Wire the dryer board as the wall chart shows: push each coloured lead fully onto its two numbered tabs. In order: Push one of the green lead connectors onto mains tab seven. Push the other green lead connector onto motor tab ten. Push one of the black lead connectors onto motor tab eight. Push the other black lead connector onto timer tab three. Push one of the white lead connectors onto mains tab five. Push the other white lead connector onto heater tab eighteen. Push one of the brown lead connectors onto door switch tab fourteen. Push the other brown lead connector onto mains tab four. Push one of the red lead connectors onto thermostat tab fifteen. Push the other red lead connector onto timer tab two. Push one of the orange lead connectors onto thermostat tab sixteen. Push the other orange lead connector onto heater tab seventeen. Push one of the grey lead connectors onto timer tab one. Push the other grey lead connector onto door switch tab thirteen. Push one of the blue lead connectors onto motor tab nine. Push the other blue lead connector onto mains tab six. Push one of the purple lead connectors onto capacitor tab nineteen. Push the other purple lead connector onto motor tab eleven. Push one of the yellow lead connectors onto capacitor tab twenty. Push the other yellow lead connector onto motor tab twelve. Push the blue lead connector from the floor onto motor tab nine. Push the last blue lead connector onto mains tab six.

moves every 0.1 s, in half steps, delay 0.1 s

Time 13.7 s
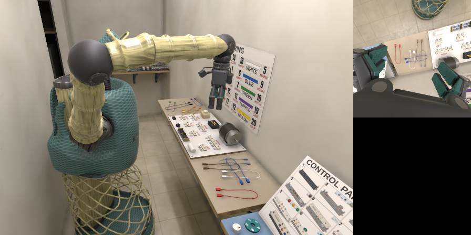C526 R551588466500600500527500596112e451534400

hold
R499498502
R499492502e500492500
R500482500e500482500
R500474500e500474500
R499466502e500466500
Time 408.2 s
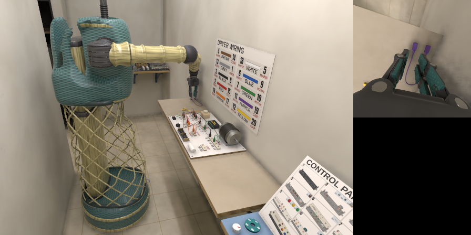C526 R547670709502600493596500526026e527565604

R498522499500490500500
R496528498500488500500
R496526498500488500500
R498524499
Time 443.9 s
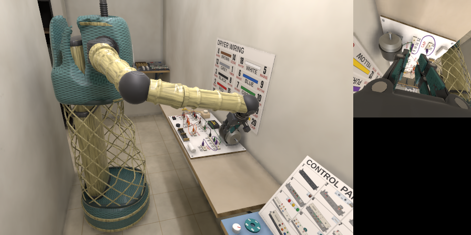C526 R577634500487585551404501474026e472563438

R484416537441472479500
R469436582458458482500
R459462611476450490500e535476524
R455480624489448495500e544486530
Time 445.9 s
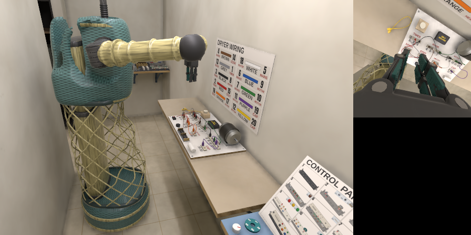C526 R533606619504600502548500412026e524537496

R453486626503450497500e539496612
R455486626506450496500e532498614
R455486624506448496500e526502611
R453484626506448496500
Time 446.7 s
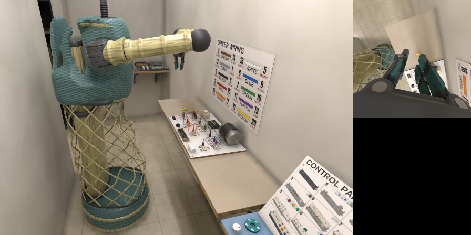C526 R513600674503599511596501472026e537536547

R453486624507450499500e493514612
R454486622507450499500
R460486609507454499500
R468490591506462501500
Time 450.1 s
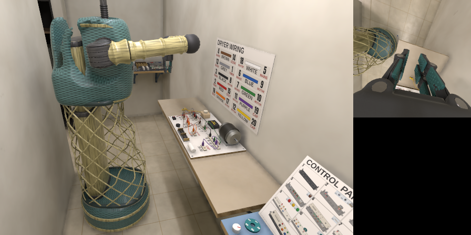C526 R493620710500600500595500531026e529547599

R569560405496480500500
R568560407496478498500
R566558407496478498500
R567556405496480498500
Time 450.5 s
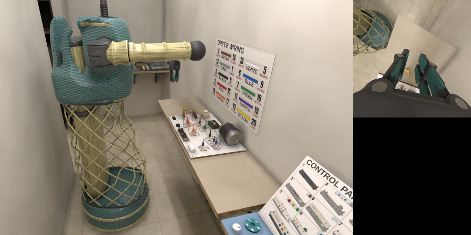C526 R508633690501600498589500546026e536554578

R567558405496480498500
R568558407497478497500e508520414
R568560407495478496500e505520417
R565566410496480498500
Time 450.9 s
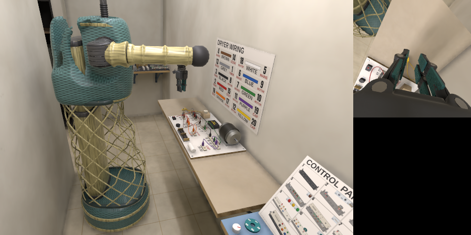C526 R522646669503600497580500560026e538558558

R559572419496480498500
R542580444497484497500
R521582472499488497500e497544481
R507566490498492499500
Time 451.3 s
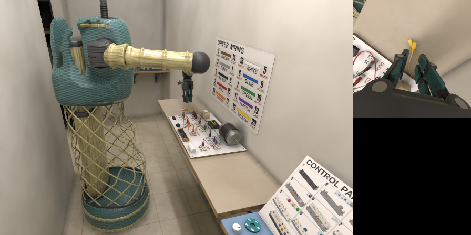C526 R533663654505600495571500570026e538563544

R501542498500496500500
R499520502
hold
hold
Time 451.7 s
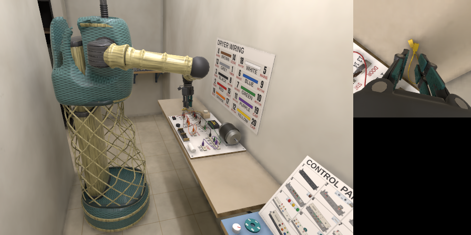C526 R534671653505600495569500572026e538570544

hold
hold
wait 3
R510500491500496500497
R521502481500496500493
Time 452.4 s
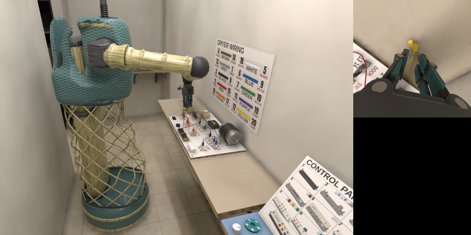C526 R534671653505600495569500572026e538569544

R529508473500498500500
R530516471
R525522476
R518526484
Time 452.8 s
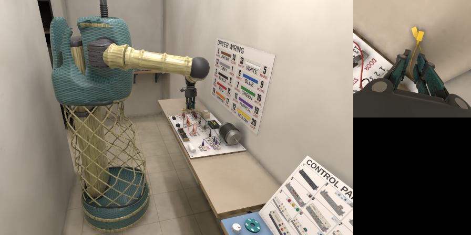C526 R540673647505600495568500573019e537569539

R508526492
R501522498
R500516500
R500512500
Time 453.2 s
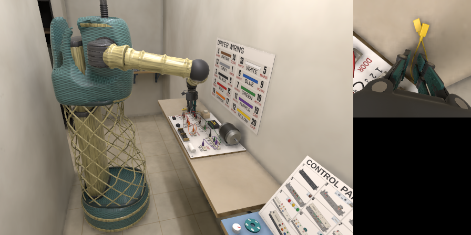C526 R541678646505600495568500573019e537572538

R500506500
hold
R500502500500500500490
R500502500500500500490
R500502500498500499490
hold
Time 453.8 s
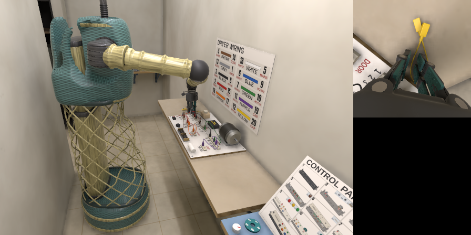C526 R541679646505600496568500573019e537573538

hold
R500500500500500500492
hold
hold
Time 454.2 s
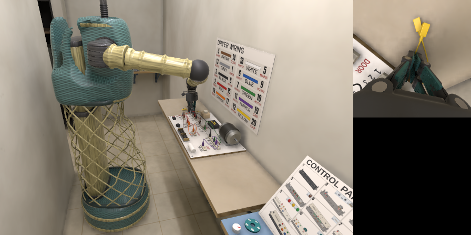C526 R542679646505600495568500573002e537573539

hold
hold
hold
hold
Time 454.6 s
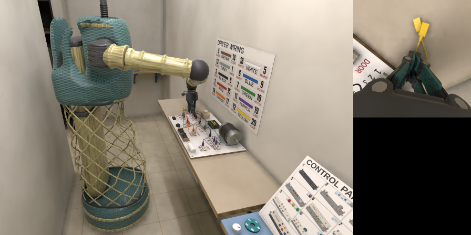C526 R542680646505600495568500573002e537573539

R498488499
R494476499500498500500e500490489
R484470497500494500500e500486489
R472474494500488500500e500484489
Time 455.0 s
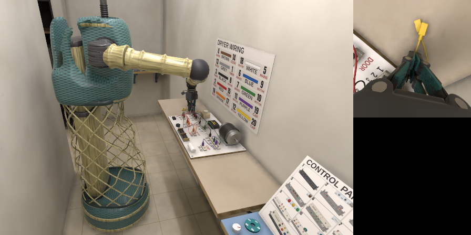C526 R541676645505600495567500574002e537572538

R461484494500484500500e500488489
R451500492500480500500
R452516490500480500500
R460524492499484502500
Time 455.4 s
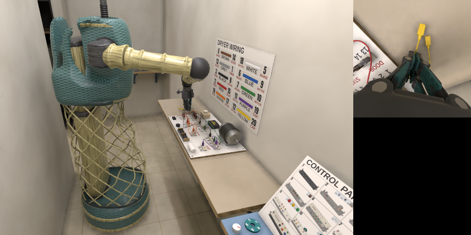C526 R532674644507600496557499582002e537569536

R474526495499490502500
R487520499500494500518
R494512499
hold
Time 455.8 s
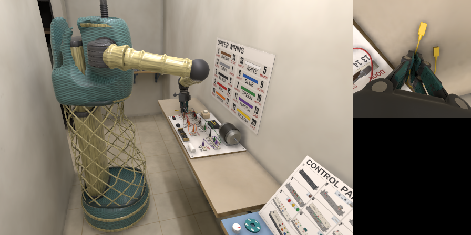C526 R527679643506600496551500586011e537571536

hold
R500498500500500500504
R497482503
R488464508
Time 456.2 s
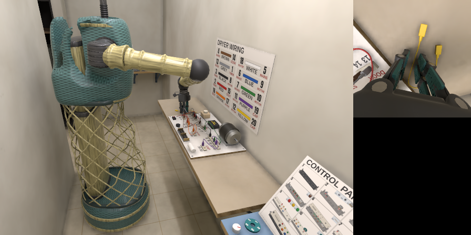C526 R527679643506600497551500586024e537571536

R468458519e503484514
R453464528
R467480521
R491494507500500500503
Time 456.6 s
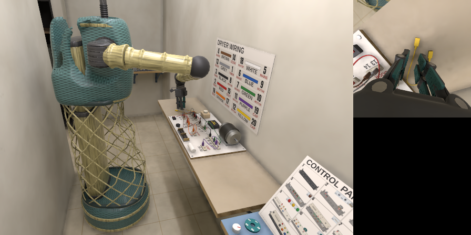C526 R519671647506600497551499586024e538568539

R498500499
hold
hold
hold
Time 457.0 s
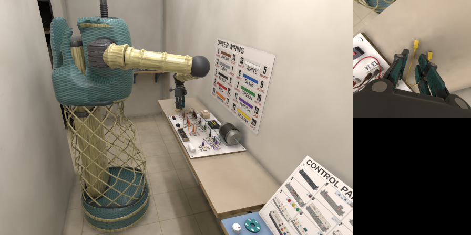C526 R519670647506600497551499586027e538568540

hold
hold
R499510502500494500500
R497520507500486500500
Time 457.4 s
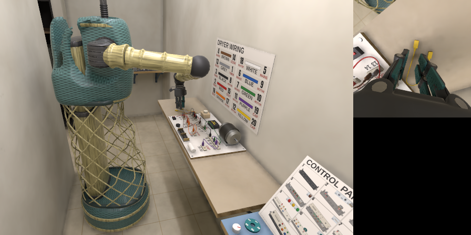C526 R519671647506600497550499586027e538568540

R494526508500482500500
R494526508500484500500
R496524505500490500500
R499522502
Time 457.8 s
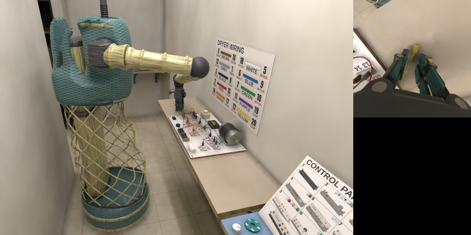C526 R518676649507600498540500592027e538570543

R500518500
R500512500
R500506500
R500504500500500500490
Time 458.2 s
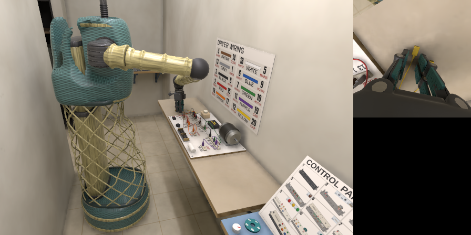C526 R518679649506600498539500592027e538572544

R500504500500500500490
R500504500500500500490
R500504500501500498496
hold
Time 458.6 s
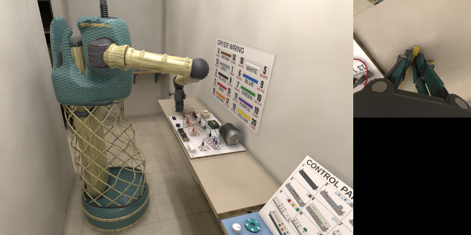C526 R518679649506600498539500592014e538572543

hold
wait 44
R500504500498502499497
R500504500498502499497e499508502
R500504500500500500497
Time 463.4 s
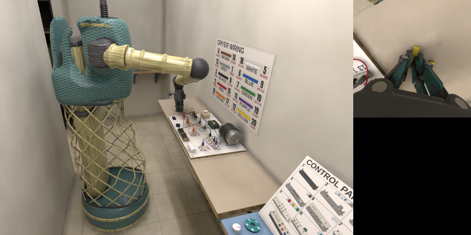C526 R518679649506600497540500592012e538572544

hold
hold
hold
R500496500
R499488502500502500500
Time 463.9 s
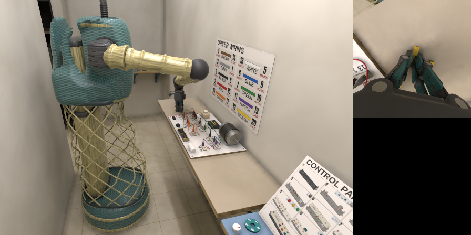C526 R518679649506600497540500592011e537572543

R501472503501504503500
R501458503501506503500
R501442507501510503500
R502430510501514503500e501470492
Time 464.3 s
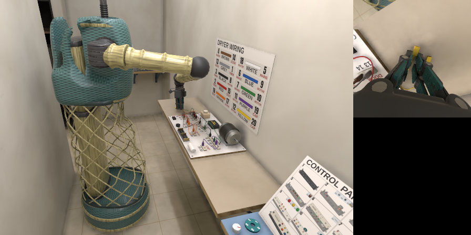C526 R518672649505600498543500590011e538569542

R505416513501518503500e501462492
R504404515501522503500
R506388518503526503500
R507374518503530503500e498440495
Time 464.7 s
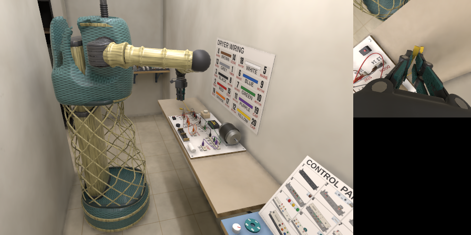C526 R519653652503600499556500583011e538560540

R509360519501536503500e497430492
R510352517501538503500e494424493
R514350508501538503500e491422492
R517358496499538502500e488424482
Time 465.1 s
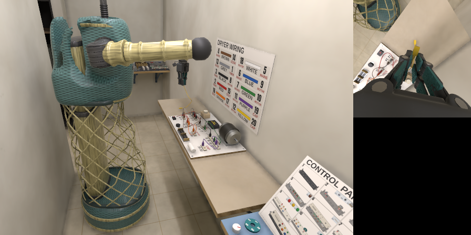C526 R521622656501600500576499565011e537545539

R521372481499538502500
R524386465500534500500
R525400446500530500500
R524414430499524502500
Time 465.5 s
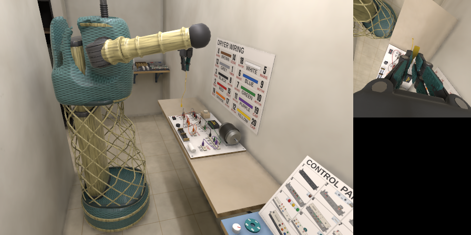C526 R526595650501600500590499543011e534529532

R527430412499520502500e471472409
R531442398500516500500e466482396
R533458377498512499500e459494382
R533470362497508501500e450502372
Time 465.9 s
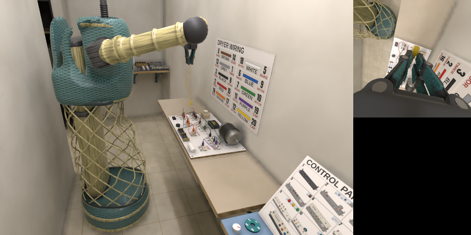C526 R532580630501600501595499530011e527521513

R532486348499506502500e441516364
R534494339e429522356
R536500330e418528361
R533502331e413534369
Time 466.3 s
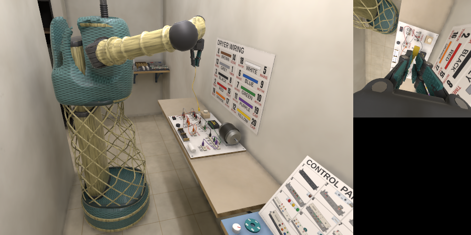C526 R539577597500600501597500526011e514524483

R531504331e406532379
R531502332e403532391
R531502332e401534401
R533504331e401534412
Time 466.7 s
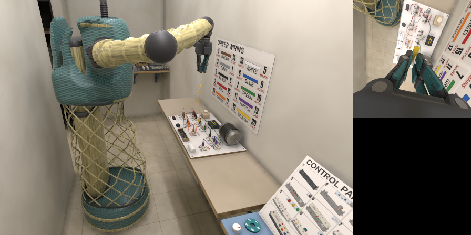C526 R546577561500600501597500526011e494531456

R533504331e406534425
R535506332e410532435
R535508332e418530447
R536508335e429528458
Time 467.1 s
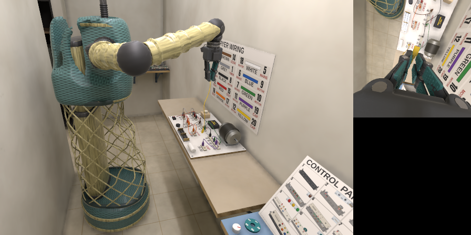C526 R553578524500600501597500526011e473538440

R539510334e436522466
R539514334e445520472
R539514338e457518479
R539516343e465514485
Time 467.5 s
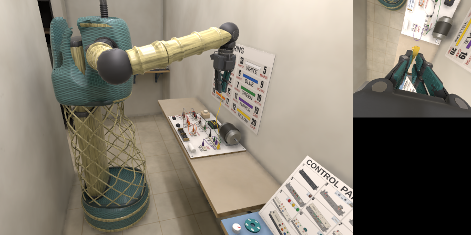C526 R560580488500600501597500526011e458544432

R538516355e478510491
R535514367e487508494
R532514385e494504498
R528514399e500504500
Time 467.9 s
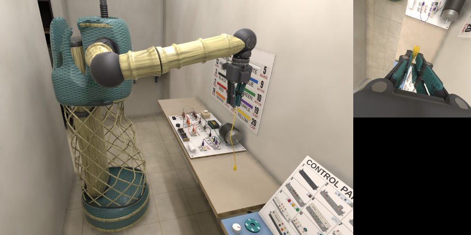C526 R568583458500600502597500526011e453546429

R524510414e504502502
R520510428e506502502
R518508442e507502503
R514506456e507500503
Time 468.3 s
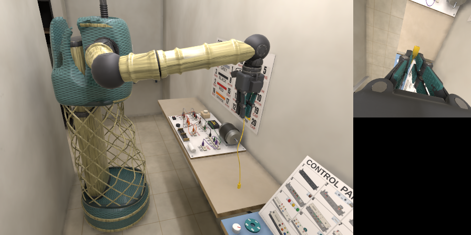C526 R573585440500600501597500526011e454547430

R510504472e506502502
R504502485
R502500494
hold
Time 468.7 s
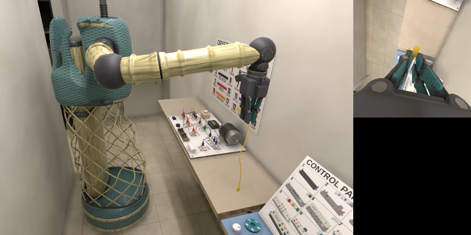C526 R575587433500600501596500526011e456547430

hold
hold
hold
hold
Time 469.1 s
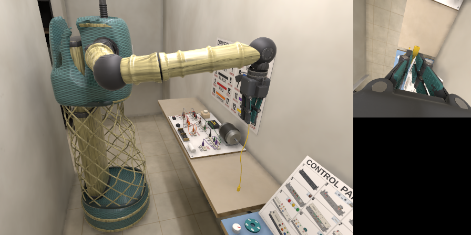C526 R575586433500600500596500526011e456546430

R498498510
R500498511
hold
hold
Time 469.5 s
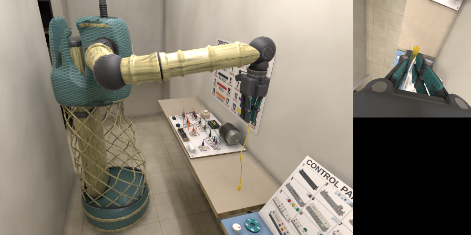C526 R575586434500600500596500526011e456546430

hold
hold
hold
hold
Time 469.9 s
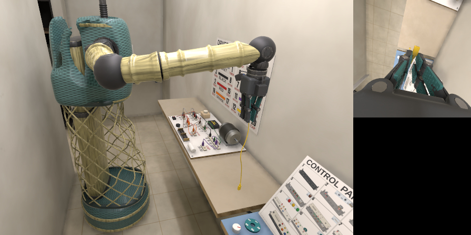C526 R575586434500600500596500526011e456546431

hold
R498500499
hold
hold
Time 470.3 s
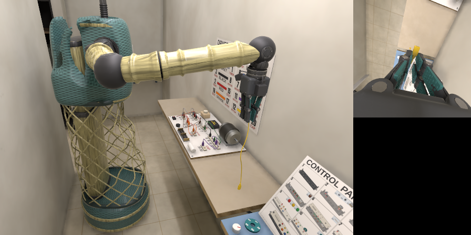C526 R575586434500600500596500526011e456546430

hold
hold
hold
hold
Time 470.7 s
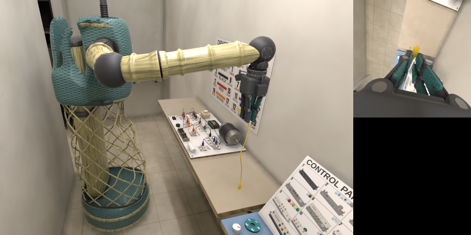C526 R575586434500600500596500526011e456547430

hold
hold
hold
hold
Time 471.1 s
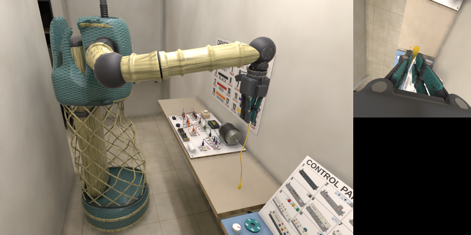C526 R575586434500600500596500526011e456547430

hold
hold
R499498506
R498504510
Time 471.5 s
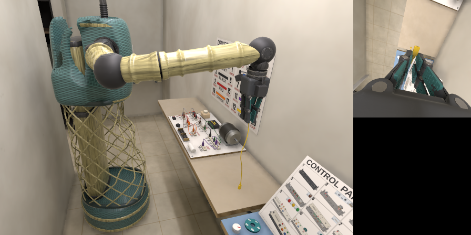C526 R575586434500600500596500526011e456547430

R496514515
R492532523
R490546533
R487564546498500499500
